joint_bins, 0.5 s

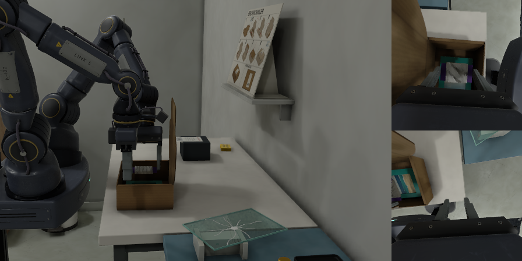R joints -6 0 -12 121 -24 59 7, 326 -289 153, 0 0 -100, 0 -100 0, 35. L joints -18 37 22 111 -18 33 -39, 361 -82 103, 0 -40 -91, -100 0 0, 78. Torso joints 469. Base. Camera 388 -1319 496, 10 97 -22, 99 -10 3

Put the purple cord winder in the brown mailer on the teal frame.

128 128 128 128 128 128 128 82 125 154 111 134 114 94 130 175 128 128 128 128
